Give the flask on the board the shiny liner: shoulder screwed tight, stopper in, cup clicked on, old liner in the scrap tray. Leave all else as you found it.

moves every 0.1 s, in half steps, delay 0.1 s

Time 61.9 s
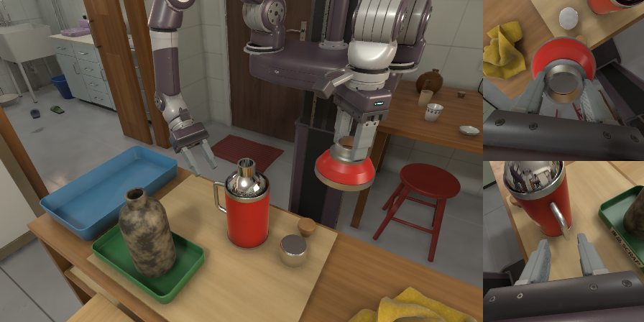C536 R475619406545567441420500439042e462513451 L553576371500600500477500597054e577465408

R508528496
hold
R502500501500500500500
hold
hold
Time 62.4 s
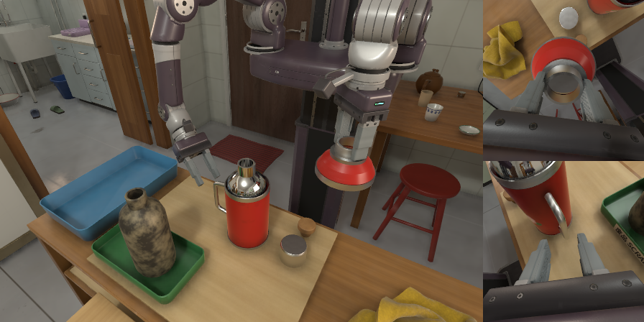C536 R476623405545567441420500440042e462517450 L553576372500600500477500597054e577465408

hold
hold
R506506496 L488498498
R512514489 L471496492
R518524478500498500500 L446496484
R522532472 L427496478
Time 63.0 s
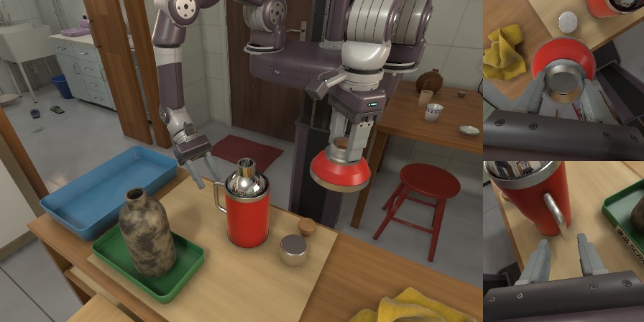C536 R479627402546567441421500439042e463520448 L545576369501600500477500597054e574466406

R523536468 L412494473
R523534470499500502500 L406492473
R518526477499498502500 L410494474
R513516485 L419494477
R506506494 L440494484
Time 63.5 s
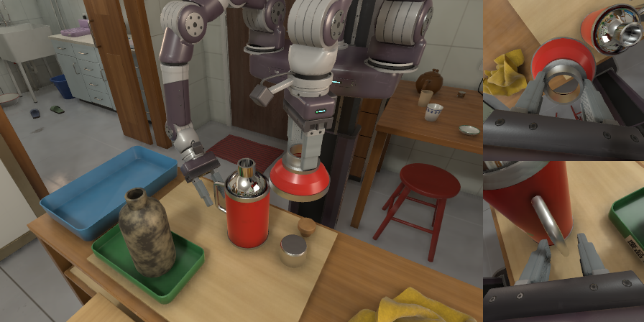C536 R483634395546567442422500438042e467528442 L521575362501600501478499597054e561474402

L463496492
L484498497
hold
hold
R502498501500500500460
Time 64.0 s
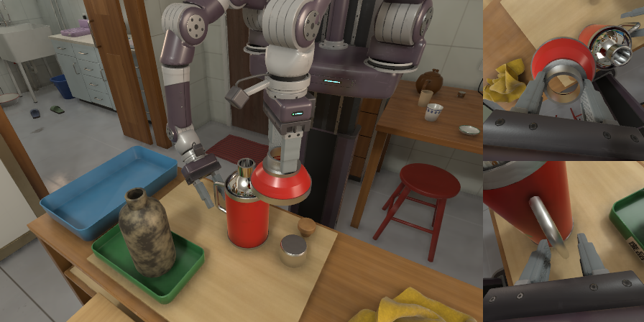C536 R483634395546567442422500438042e468528442 L518575361500600500478500597054e558476401

R502498501500500500460
R502498501500500500469
L502496501
hold
hold
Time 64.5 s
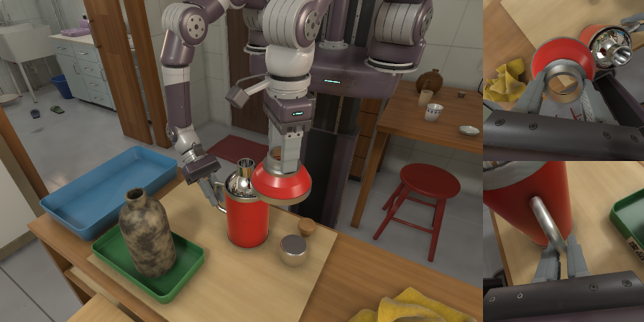C536 R483634395546567442422500438015e468528442 L518575361500600500478500597054e558476401

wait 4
R503498499
hold
hold
hold
L496498513
L484498530
L468498553
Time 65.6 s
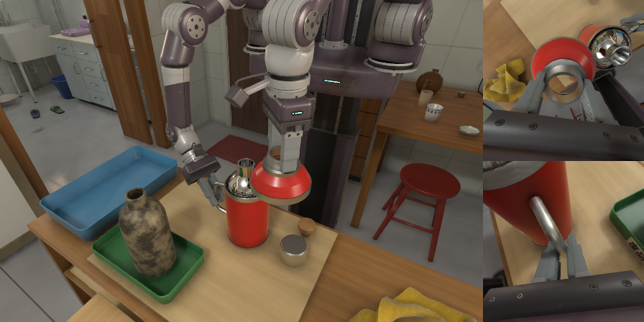C536 R483634395546567442422500438015e468528442 L516575364500600500477500597054e557476402

L456498570
L449498584
L448502586
L458520568
L472540546
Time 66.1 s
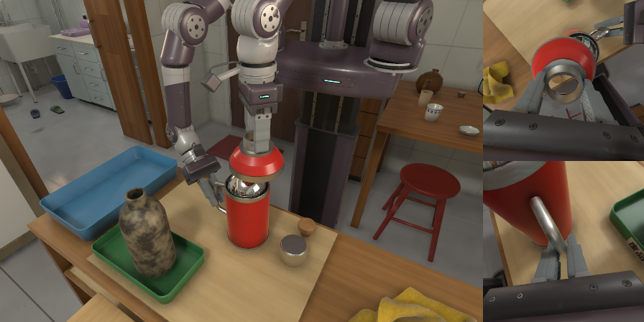C536 R483634395546567442422500438015e468528442 L503576383500600500478500597054e550476412

L488556523
L499562508
L504554501
L504536499
L504516501
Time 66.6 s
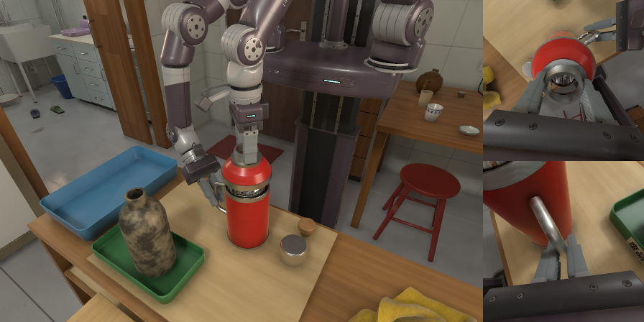C536 R483634395546567442422500438015e468528442 L501589386500600500478500597054e545484410

L504504501
hold
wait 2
L502500501
L502504501
L504508501
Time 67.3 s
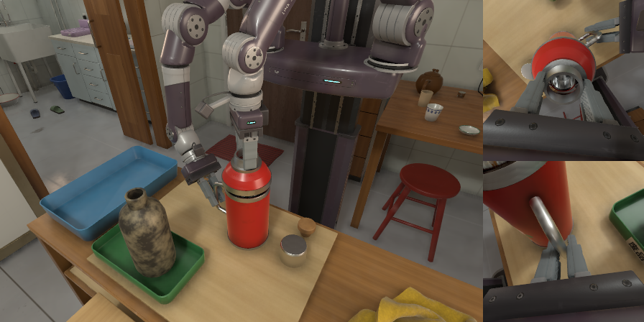C536 R483634395546567442422500438015e468528442 L501591386500600500477500597054e544484410

L504508501
L504508501
L504508501
L504508501
L502508501
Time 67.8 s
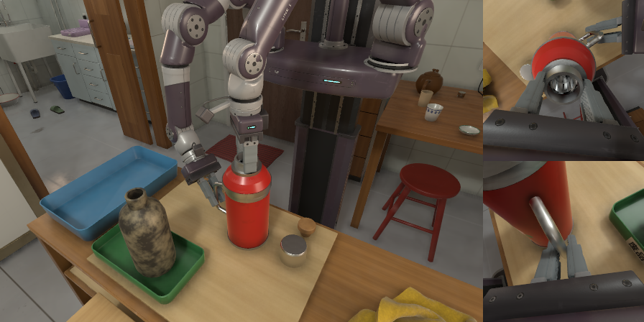C536 R483634395546567442422500438015e468528442 L502594386500600500477500597054e544486410

L502508501
hold
L502498501
hold
hold
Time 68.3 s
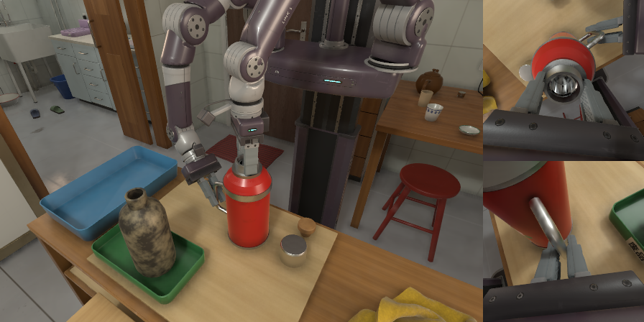C536 R483634395546567442422500438015e468528442 L502595386500600501477499597053e543486409

hold
hold
hold
L503500499497516501500
L503500499496536501500
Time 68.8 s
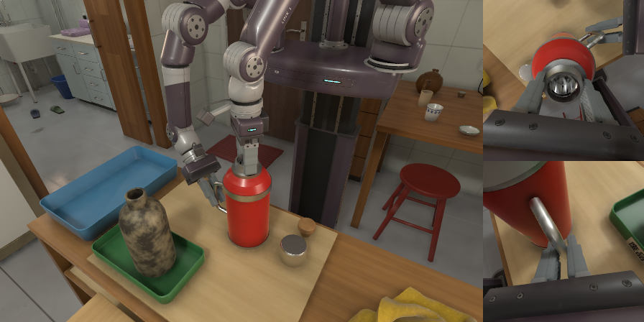C536 R483634395546567442422500438015e468528442 L502595386500600501482499598053e543486409

L503502499496562501500
L501500498496584501500
L501500498496600501500
L500500500496608501500
L500500500497612501500
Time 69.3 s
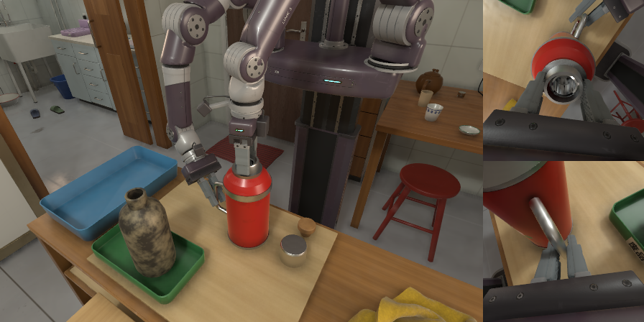C536 R483634395546567442422500438015e468528442 L502595386500600501547499588053e543487409

L500500500497614501500
L500500500497614503500
L500500500499614504500
L500500500499614504500
L500500500499614502500
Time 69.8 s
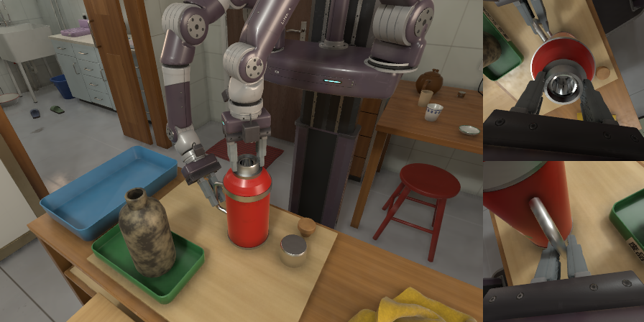C536 R483634395546567442422500438015e468528442 L502595386501600500600499494053e543487409

L500500500499612502500
L500500500501612503500
L500500500501614503500
L502500501501614503500
L501500503501614503500
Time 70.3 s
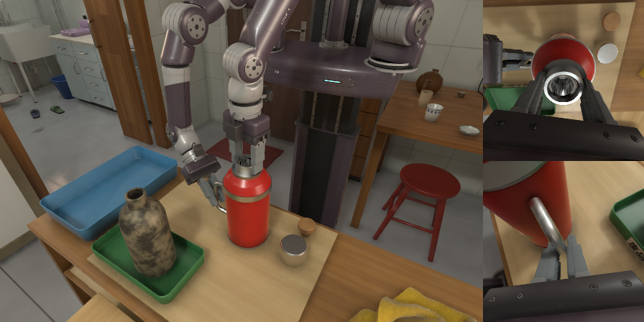C536 R483634395546567442422500438015e468528442 L502595386501600500545500411053e543487409

L501498503502614501500
L502498501502612501500
L502498501502612501500
L501498503503614499500
L501498503503614499500
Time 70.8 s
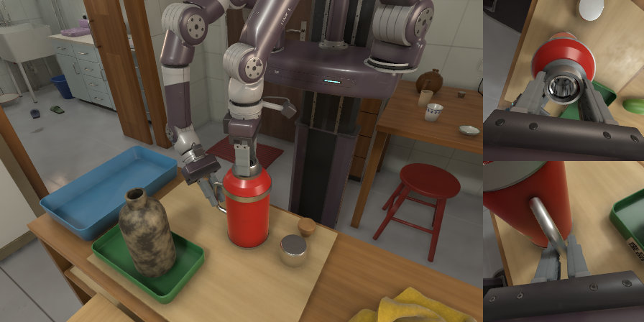C536 R483634395546567442421501438015e468528442 L502595386500600500446500416053e543487410

L504498501503614499500
L504498501501614498500
L504498501501612498500
L504498501501612498500
L504498501501614498500
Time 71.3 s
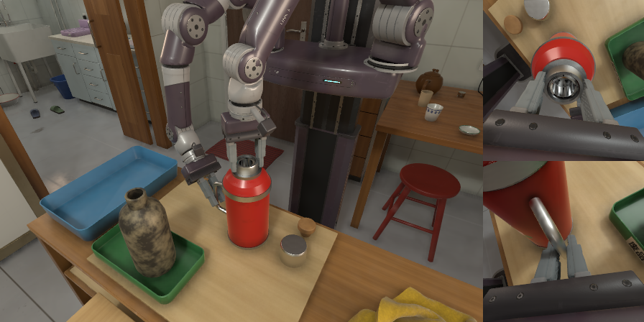C536 R483634395546567442422500438015e468528442 L502595386500600500400500504053e543487409

L504498501499610497500
L504498501499590497500
L504498499499566497500
L504498499497538497500
L504498499498514499523
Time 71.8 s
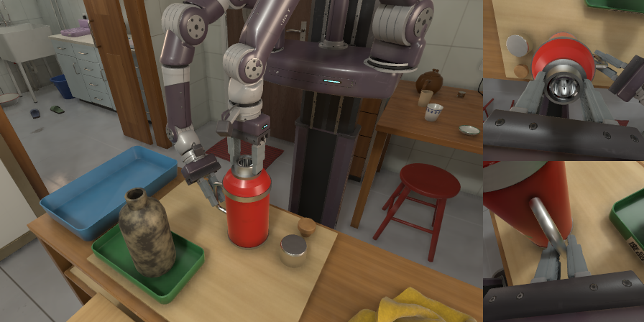C536 R483634395546567442421500438015e468528442 L502596386500600500427500569053e543487409

hold
hold
hold
L502498501498498499500
L502498501500486500500
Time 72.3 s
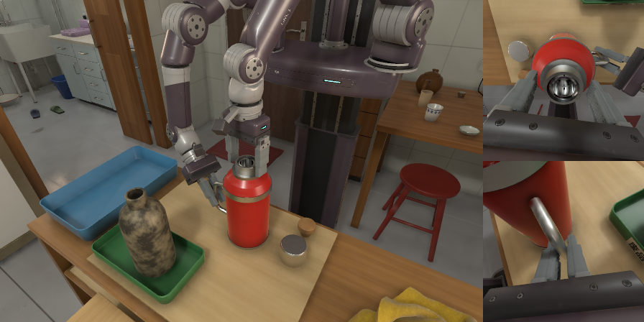C536 R483634395546567442422500438015e468528442 L502595386500600499428501569076e543487410

L504496501500466500500
L504496501500432500500
L501498503500404500500
L501498503500390500500
L502498501500388500500
